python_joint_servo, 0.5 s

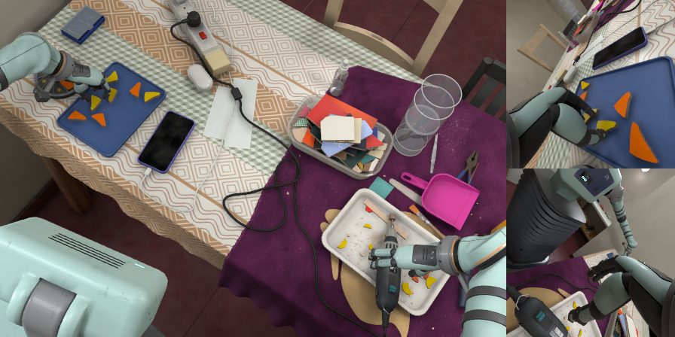R joints 101 69 -96 67 -61 103 40, 550 -275 171, 1 12 -99, -45 89 11, 61, tips 12 3 105, 18 76 105, 3 76 105. L joints 20 80 -16 83 123 -60 -30, 502 484 27, 0 0 -100, -81 59 0, 15, tips 12 -20 104, 13 -59 106, 5 -37 62. Torso joints 171. Base. Camera 126 -202 1155, 38 23 -90, 63 -77 7
right.servo_j([1.766, 1.205, -1.673, 1.176, -1.065, 1.806, 0.697])
right.gripper.move(0.061)
right.move_thumb(0.012, 0.003, 0.105)
right.move_index(0.018, 0.076, 0.105)
right.move_middle(0.003, 0.076, 0.105)
left.servo_j([0.351, 1.405, -0.274, 1.451, 2.151, -1.044, -0.516])
left.gripper.move(0.015)
left.move_thumb(0.012, -0.020, 0.104)
left.move_index(0.013, -0.059, 0.106)
left.move_middle(0.005, -0.037, 0.062)
torso.move(0.171)
base.move(0.000, 0.000, 0.000)

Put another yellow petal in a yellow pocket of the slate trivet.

right.move_thumb(0.012, 0.002, 0.105)
right.move_index(0.018, 0.077, 0.105)
right.move_middle(0.004, 0.076, 0.105)
left.servo_j([0.348, 1.376, -0.277, 1.432, 2.134, -1.031, -0.541])
left.move_thumb(0.013, -0.021, 0.104)
left.move_index(0.013, -0.058, 0.105)
